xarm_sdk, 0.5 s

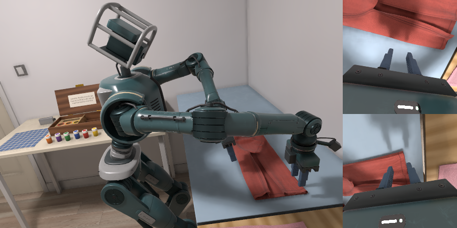R 582 -316 864, 0 9 -100, 0 -100 -9, 36. L 402 -164 880, 22 -1 -97, 0 -100 1, 36. Base. Camera 240 -927 1408, -6 92 -39, 99 0 -15
right.set_servo_cartesian([582.1, -315.8, 863.7, -175.0, -0.2, -0.1])
right.set_gripper_position(279)
left.set_servo_cartesian([402.4, -163.8, 879.8, 179.6, -12.8, -0.2])
left.set_gripper_position(280)
base.move(0.0, 0.0, 0.0)

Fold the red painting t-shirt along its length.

right.set_servo_cartesian([576.4, -291.9, 863.6, -175.0, -0.2, -0.1])
left.set_servo_cartesian([402.7, -163.8, 879.6, 179.6, -12.8, -0.2])
base.move(5.7, -22.6, 0.0)
